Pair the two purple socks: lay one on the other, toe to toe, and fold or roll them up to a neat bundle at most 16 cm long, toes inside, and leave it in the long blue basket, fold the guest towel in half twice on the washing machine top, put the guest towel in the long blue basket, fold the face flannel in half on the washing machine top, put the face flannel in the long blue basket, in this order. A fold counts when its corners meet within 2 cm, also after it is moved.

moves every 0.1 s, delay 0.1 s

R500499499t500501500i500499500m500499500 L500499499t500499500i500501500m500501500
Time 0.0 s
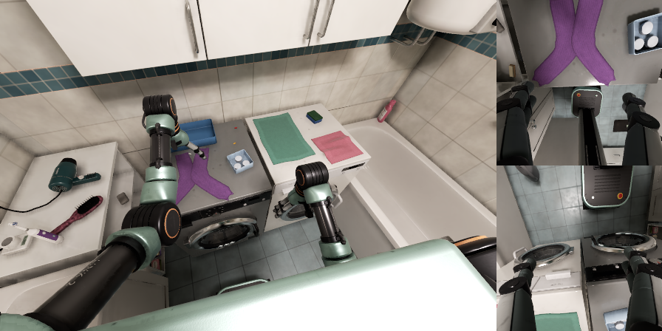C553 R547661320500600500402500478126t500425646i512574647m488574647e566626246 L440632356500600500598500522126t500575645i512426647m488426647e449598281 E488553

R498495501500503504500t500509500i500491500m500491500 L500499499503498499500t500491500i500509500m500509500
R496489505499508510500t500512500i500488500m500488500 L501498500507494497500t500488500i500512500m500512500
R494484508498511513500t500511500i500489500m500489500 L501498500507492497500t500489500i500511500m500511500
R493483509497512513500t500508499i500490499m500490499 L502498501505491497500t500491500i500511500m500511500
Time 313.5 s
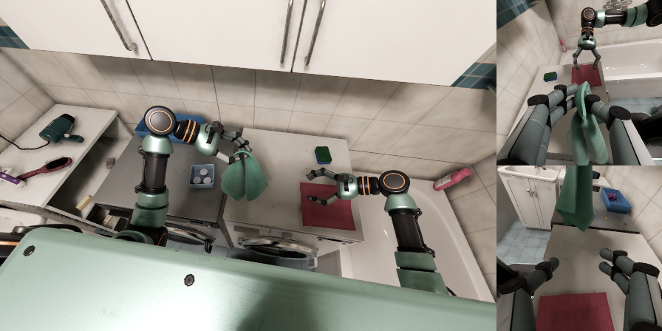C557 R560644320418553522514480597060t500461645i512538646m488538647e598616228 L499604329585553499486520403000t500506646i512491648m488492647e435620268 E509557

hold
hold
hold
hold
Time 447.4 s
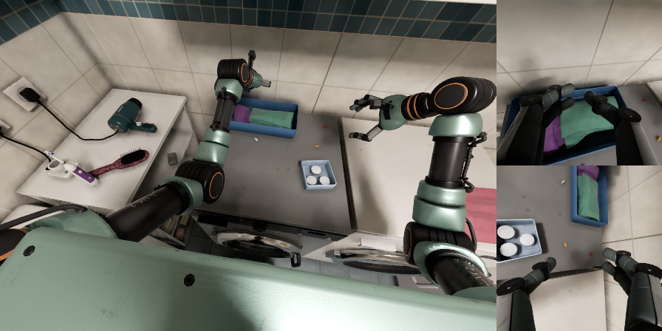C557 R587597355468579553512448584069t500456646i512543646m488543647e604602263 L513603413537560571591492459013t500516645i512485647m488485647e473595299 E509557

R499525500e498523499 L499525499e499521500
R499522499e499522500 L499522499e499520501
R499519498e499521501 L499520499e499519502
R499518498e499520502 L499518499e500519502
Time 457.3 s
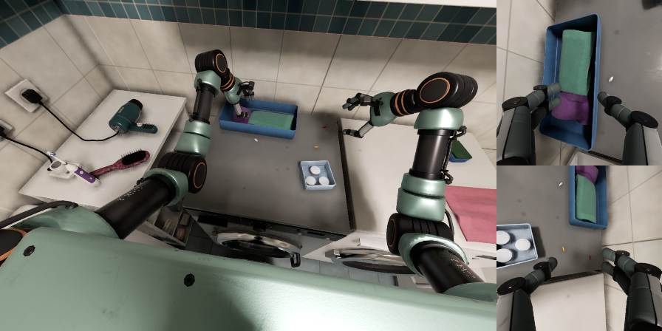C557 R582600362468580551513451586063t500459646i512540646m488540647e594603271 L502615396544585528483538409054t500536645i512465647m488465647e461592306 E509557

R467515536495501500500t500507499i500495500m500495499 L501498510
R467515536495501500500t500502500i500498500m500497500 L503497509499500500500
R469515536495501500500t500509498i500493499m500493499 L503499509
R468516537495502501500t500499500i500500501m500500501 L502498510499500500500
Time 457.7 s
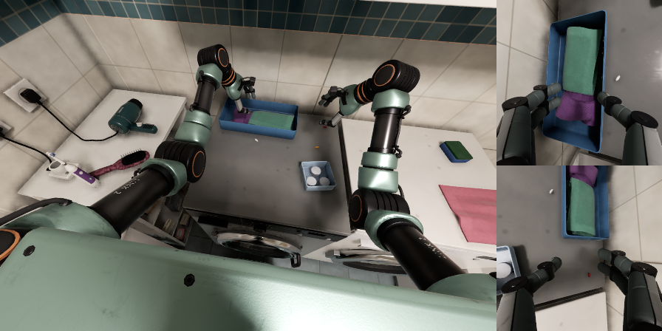C557 R568608378468584544514458590052t500465645i512535646m488535646e576598284 L503616400544586526483536408054t500536645i512465647m488465647e461586309 E509557

R470515536496502501500i500501500m500501500 L501499510
R472514533496501501500 L501498509499500500500
R481509522498501500500 L501498505
hold
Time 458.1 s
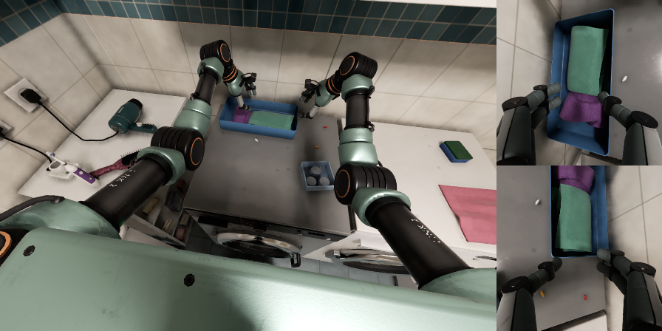C557 R555615393467586538516465592052t500465645i512535647m488534647e567586294 L504616405544586524483534408054t500536645i512465647m488465647e462579313 E509557

R501499500
hold
hold
hold
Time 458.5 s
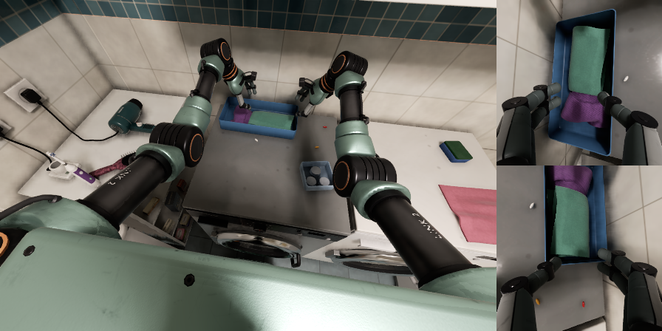C557 R553616396468587538517465592053t500465645i512535646m488535646e565583296 L504615405544586524483534408054t500536645i512465647m488465647e461578314 E509557

hold
L501501500500493496500t500495500i500506500m500506500
L503502501500486492500t500488500i500512500m500512500
L504503501500483490500i500512500m500512500
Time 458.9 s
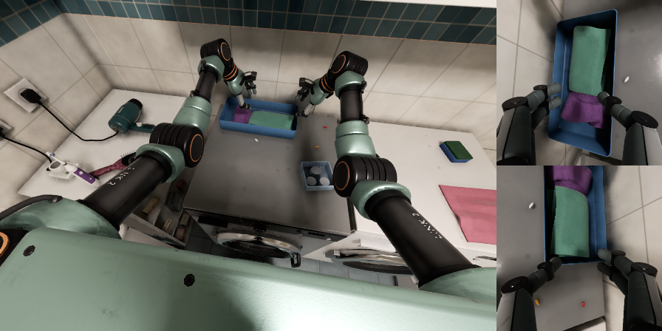C557 R553616396468586538517465592053t500465645i512535646m488535646e565583296 L504616406545585526487535407053t500536645i512466647m488466647e461579313 E509557

L504502502500484490500t500488500i500512500m500512500
L505503502500484490500t500489500i500511500m500511500
L505503502500484490500t500493498i500505498m500506498
L505503502500483490500t500498500i500503500m500503500
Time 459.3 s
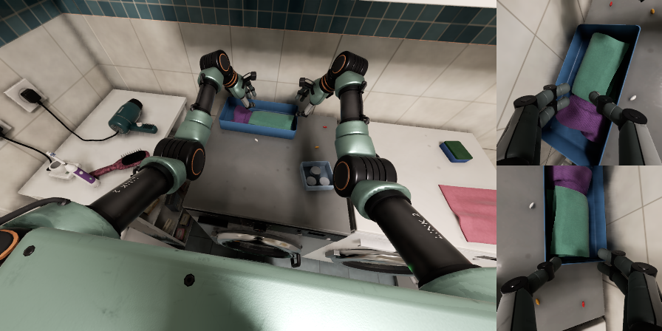C557 R553616396468586538517465592053t500465645i512535646m488535646e566583296 L506617408550579537515534407024t500521645i512480647m488480647e461587309 E509557

L505503502500483490500t500496499i500504499m500504499
L505503502500484490500t500486495i500512496m500512496
L504503502500484490500t500500501i500501500m500501500
L504503503500484490500t500492497i500507498m500507498
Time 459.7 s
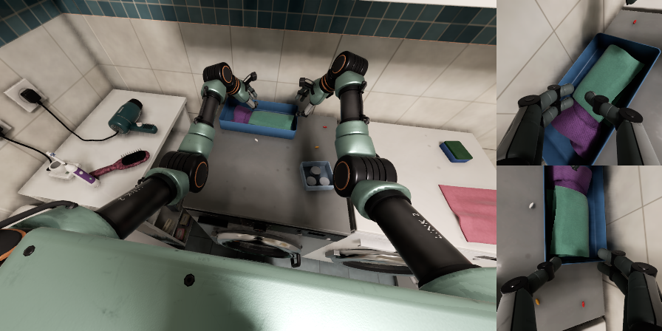C557 R553616396468586538517465592053t500465645i512535646m488535646e565583296 L508619409550571549542530414011t500514644i512486645m488486645e463593304 E509557

L505503503500484490500t500506503i500495502m500495502
L505503502500483490500i500497502m500497502
L505503502500483491500
L505503503501483490500
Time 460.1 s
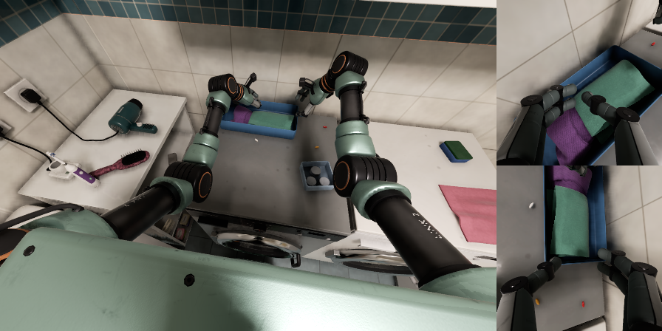C557 R553616396468586538517465592053t500465645i512535646m488535646e566583296 L510621411547564561565521427009t500513644i512487645m488487646e465598299 E509557

L505504503501484490500
L506509505500484490500
L506515509500485491500
L505522511500490494500
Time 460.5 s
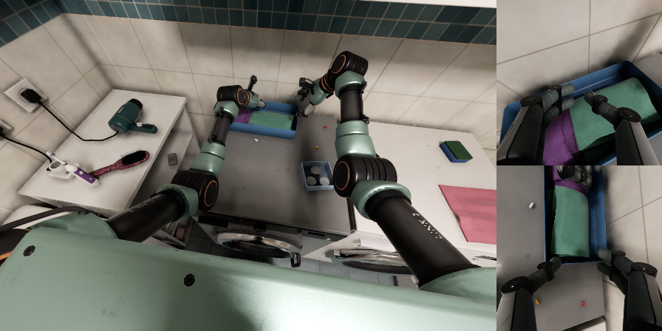C557 R553616396468586538517465592053t500465645i512535646m488535646e566583296 L512623414539558571583510446013t500516645i512485647m488485647e469600295 E509557

L504527513
L502528512
L501525510
L500519505500499500500
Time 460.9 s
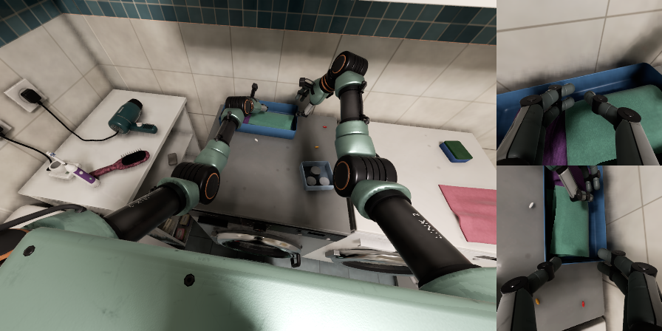C557 R553616396468586538517465592053t500465645i512535646m488535646e565583296 L514635420536556575588506453013t500516645i512485647m488485647e469595300 E509557

L499515500
L499508494
L499501490
L500499487
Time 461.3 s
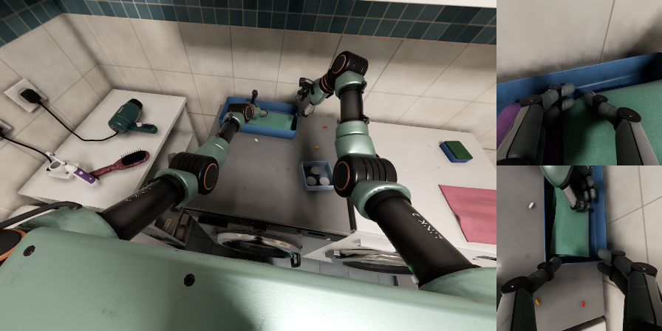C557 R553616396468586538517465592053t500465645i512535646m488535646e565583296 L514642421535556575589506454013t500516645i512485647m488485647e469592302 E509557

L500498487
L501499488
L501499489
L500499492
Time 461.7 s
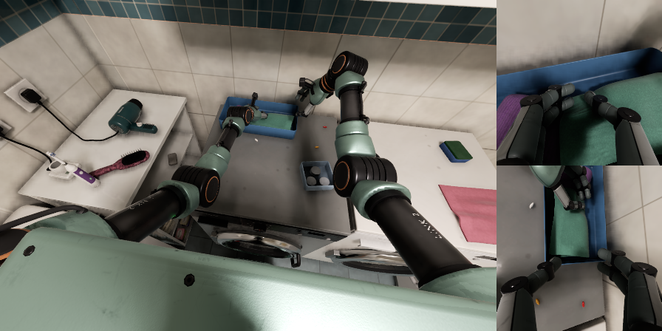C557 R553616396468586538517465592053t500465645i512535646m488535646e565583296 L514642417535556575589506454013t500516645i512485647m488485647e470598297 E509557

hold
Lm500500499
hold
hold
L499498496
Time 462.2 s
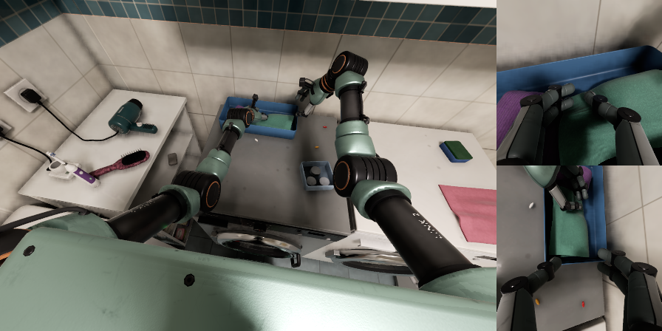C557 R553616396468586538517465592053t500465645i512535646m488535646e565583296 L515642415535556575589506454014t500516645i512485647m488485646e470600295 E509557

L499497493
hold
Lm500501500
hold
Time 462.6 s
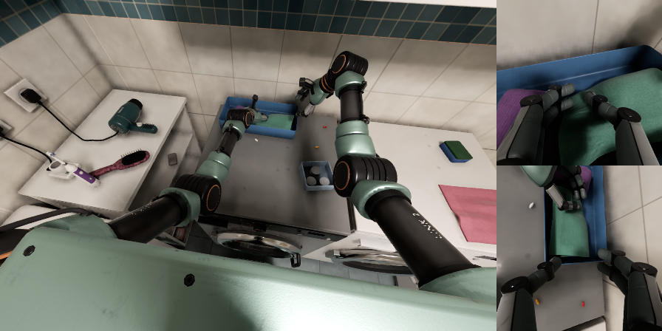C557 R553616396468586538517465592053t500465645i512535646m488535646e565583296 L514641413535556575589506454014t500516645i512485647m488485646e470601293 E509557

hold
hold
L499487498
L499475498500501501500t500505501i500495500m500496501
L497470497500506503500t500513500i500487500m500487500
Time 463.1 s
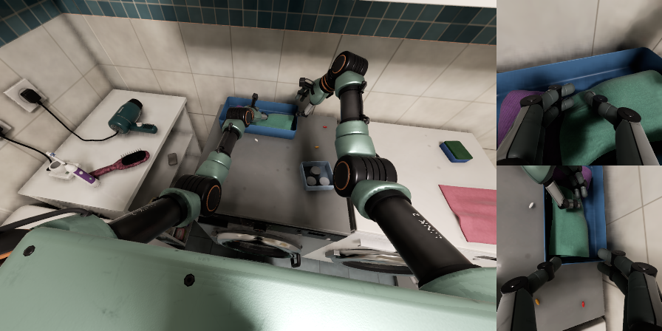C557 R553616396468586538517465592053t500465645i512535646m488535646e565583296 L514638413535556575588506454013t500516645i512485647m488485646e470602293 E509557

L495473495500511506500t500520500i500480500m500480500
L492479495501515509500t500516500
L491485494501517510500
L491489494500517510500
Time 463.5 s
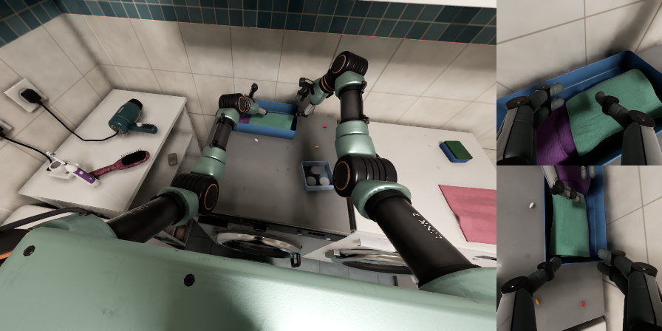C557 R553616396468586538517465592053t500465645i512535646m488535646e565583296 L512628412542560568578515439049t500534646i512467647m488467647e469601294 E509557

L492489494500517510500
L492488494500517510500
L492489493500517510500
L492488493500517510500
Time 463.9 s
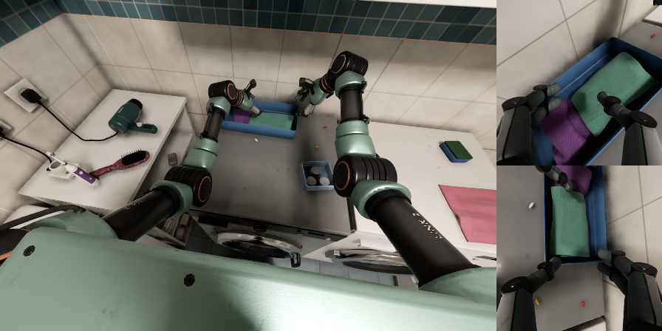C557 R553616396468586538517465592053t500465645i512535646m488535646e566583296 L509625409548567557558525422054t500536646i512465647m488465646e464599298 E509557

L491488494500517510500
L492489494500517510500
L492489494500517510500
L492489494500516510500
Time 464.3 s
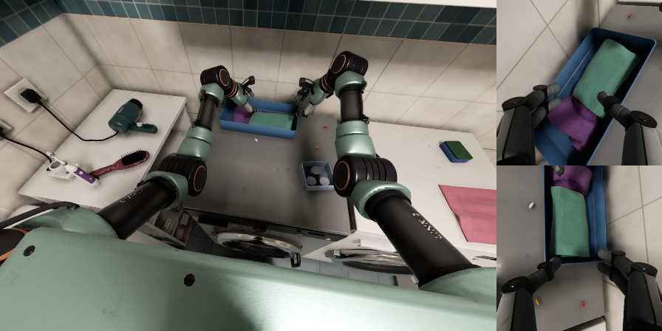C557 R553616396468586538517465592053t500465645i512535646m488535646e566583296 L506620406551574544531532411054t500536646i512465647m488465646e461595303 E509557

L493488493500516510500
L493488493500517510500
L492489494500517510500
L492489494500517511500
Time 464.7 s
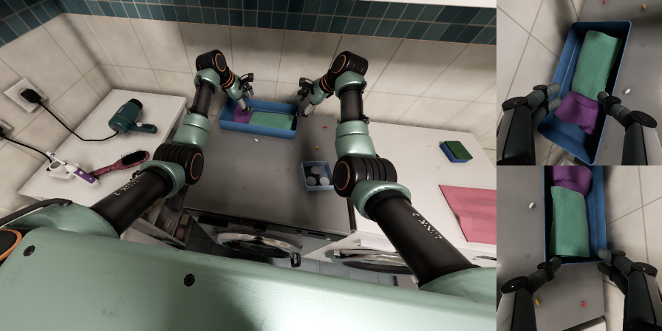C557 R553616396468586538517465592053t500465645i512535646m488535646e566583296 L502616404549581532504535406054t500536646i512465647m488465646e460589308 E509557

L493489494500516510500
L496492495500509506500
L498497497500503502500
hold
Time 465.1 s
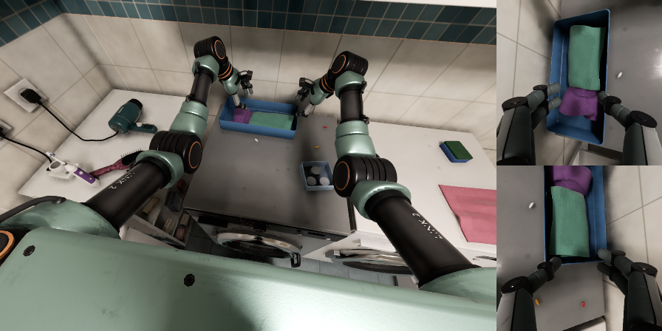C557 R553616396468586538517465592053t500465645i512535646m488535646e565583296 L500613402544587524483534408054t500536646i512465647m488465646e460582312 E509557

hold
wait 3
L501498498
hold
hold
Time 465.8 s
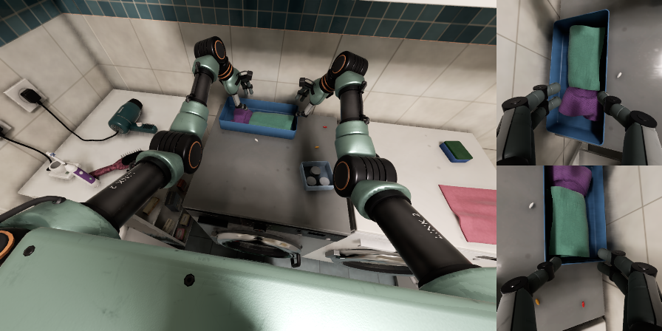C557 R553616396468586538517465592053t500465645i512535646m488535646e566583296 L500613402544587524483534408054t500536646i512465647m488465646e460582312 E509557

hold
R513501483498500500500t500491500i500508500m500508500 L496502489498499502500
R526503467495500499500 L492506479496499503500
R533505459495500498500 L491507473495499503500
R531504460495499499500 L491506474496498503500
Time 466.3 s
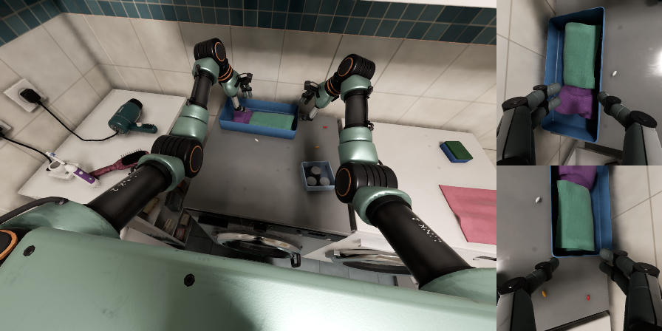C557 R559617390468588536517468593064t500459645i512540646m488540647e569588292 L499615398542588521483531406054t500536646i512465647m488465646e460586309 E509557

R530505461494499499500 L491507475495498504500
R531505462494500499500 L490508475495498504500
R531505463495500498500 L490507476495499504500
R531505462495499498500 L490507475495499503500
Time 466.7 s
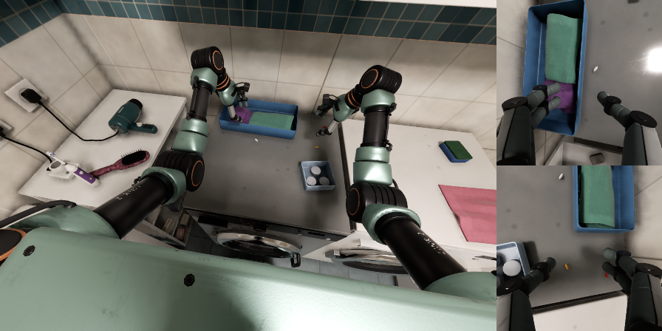C557 R572619373470591529516475596070t500456645i512543646m488543646e577598284 L495618388537591517484524404054t500536646i512465647m488465646e460593305 E509557

R530505462494499499500 L491507475495498503500
R529504464494500499500 L491507477495498504500
R517502478 L495503486
R505500492
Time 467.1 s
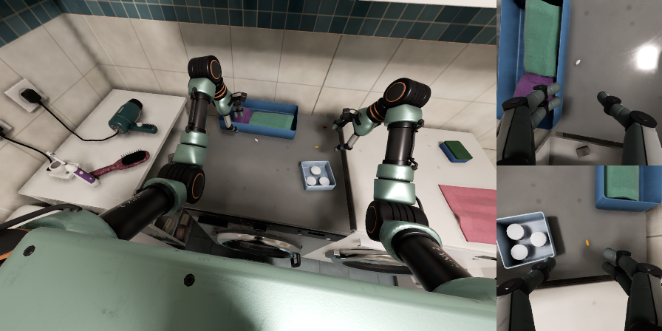C557 R585622358472593522515482597070t500456645i512543646m488543646e589602275 L490621377532594511486516402054t500536646i512465647m488465646e460599299 E509557

hold
hold
L499499499
hold
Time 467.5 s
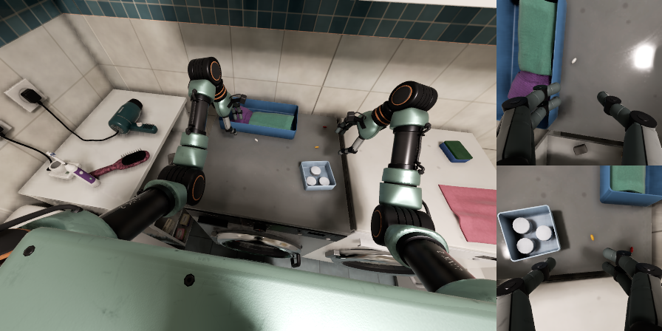C557 R587622356472594521515483597070t500456645i512543646m488543646e590603273 L490622376531594510486515402054t500536646i512465647m488465646e460600299 E509557

B500498500
R500499499 B500492500
B500484500
B500475500
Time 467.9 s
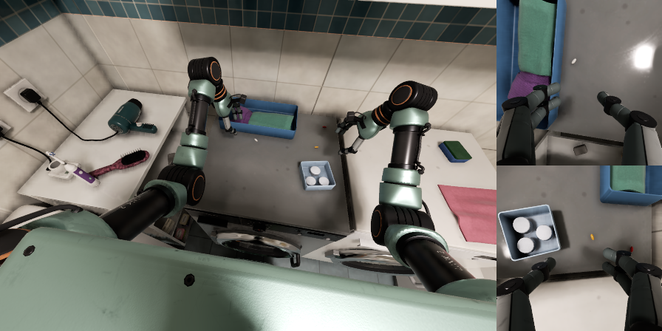C557 R587622356472594521515483597070t500456645i512543646m488543646e591603274 L490622376531594510486515402054t500536646i512465647m488465646e461600299 E509557

B500466500
B499457500
B499451501
B500447501
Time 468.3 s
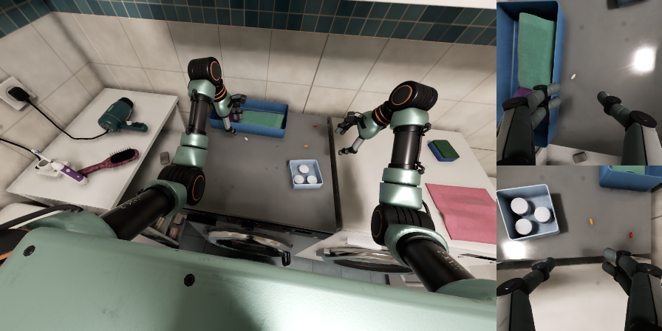C557 R588622356472594521515483597070t500456645i512543646m488543646e591603273 L491622376531594510486515402054t500536646i512465647m488465646e461600299 E509557

B500440500
B499436500
B499433500
B500429500
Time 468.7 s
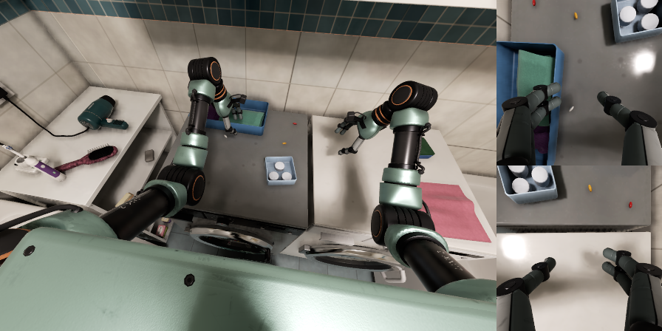C557 R587622356472594521515483597070t500456645i512543646m488543646e590603273 L490622376531594510486515402054t500536646i512465647m488465646e460600299 E509557

B500430500
B499430501
B499430501
B499431500
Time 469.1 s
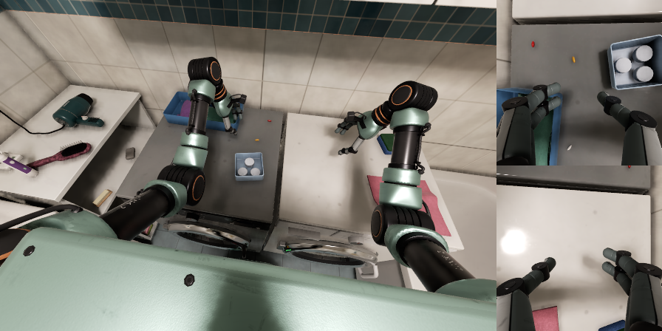C557 R587622356472594521515483597070t500456645i512543646m488543646e590603274 L490622376531595510486515402054t500536646i512465647m488465646e459600299 E509557

B499435500
B500438500
B500445500
B500450500
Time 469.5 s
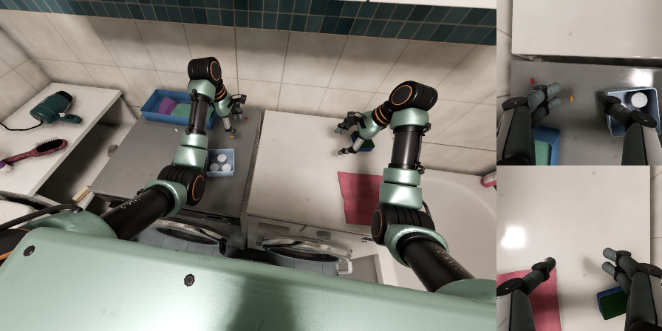C557 R587622356472594521515483597070t500456645i512543646m488543646e589603274 L490622376531595510486515402054t500536646i512465647m488465646e459600299 E509557

B499457501
B500464501
B500473500
B500481500
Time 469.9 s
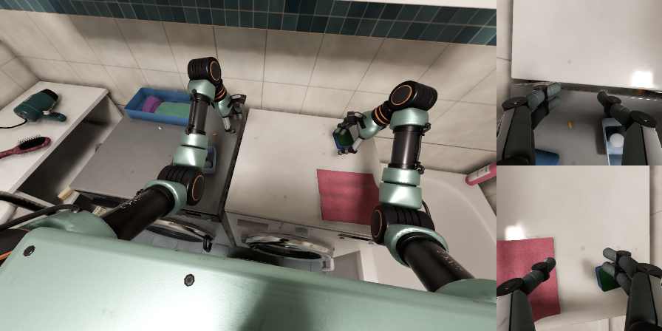C557 R587622356472594521515483597070t500456645i512543646m488543646e589603274 L490622376531595510486515402054t500536646i512465647m488465646e459600299 E509557

B499490500
hold
hold
hold
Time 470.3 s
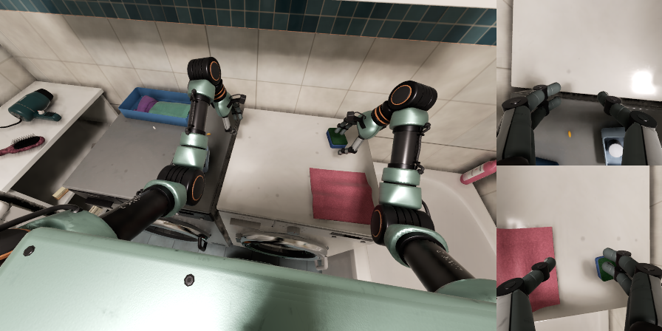C557 R586622356472594521515483597070t500456645i512543646m488543646e589603274 L490622376531595510486515402054t500536646i512465647m488465646e459600299 E509557

R500499499
hold
hold
hold
